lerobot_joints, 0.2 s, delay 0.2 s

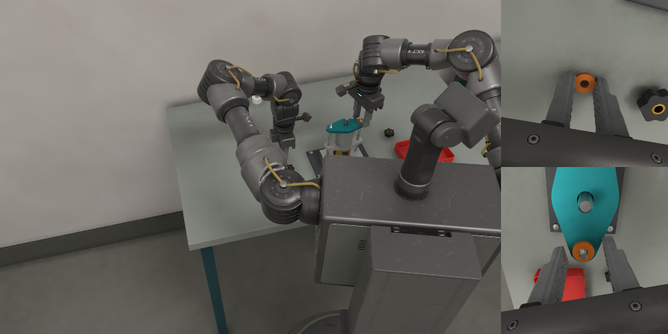R joints 121 -12 -119 76 -62 37 -125, 529 50 184, 0 0 -100, 82 58 0, 38. L joints 103 35 -124 102 -62 5 85, 521 290 13, 0 0 -100, -94 -35 0, 21. Torso joints 682. Base. Camera -578 223 1172, 66 11 -74, 12 -99 -4
{"right_j1.pos": 120.9, "right_j2.pos": -11.9, "right_j3.pos": -118.6, "right_j4.pos": 76.4, "right_j5.pos": -62.1, "right_j6.pos": 37.2, "right_j7.pos": -125.4, "right_grip.pos": 34, "left_j1.pos": 103.2, "left_j2.pos": 35.0, "left_j3.pos": -123.9, "left_j4.pos": 102.0, "left_j5.pos": -62.1, "left_j6.pos": 5.2, "left_j7.pos": 85.3, "left_grip.pos": 19, "t1.pos": 681.8, "forward.pos": 0.0, "left.pos": 0.0, "turn_left.pos": 0.0}

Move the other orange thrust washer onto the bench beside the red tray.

{"right_j1.pos": 120.9, "right_j2.pos": -11.8, "right_j3.pos": -118.5, "right_j4.pos": 76.6, "right_j5.pos": -62.1, "right_j6.pos": 37.2, "right_j7.pos": -125.4, "right_grip.pos": 12, "left_j1.pos": 103.1, "left_j2.pos": 35.0, "left_j3.pos": -124.0, "left_j4.pos": 101.9, "left_j5.pos": -62.1, "left_j6.pos": 5.2, "left_j7.pos": 85.2, "left_grip.pos": 34, "t1.pos": 681.6, "forward.pos": 0.0, "left.pos": 0.0, "turn_left.pos": 0.0}
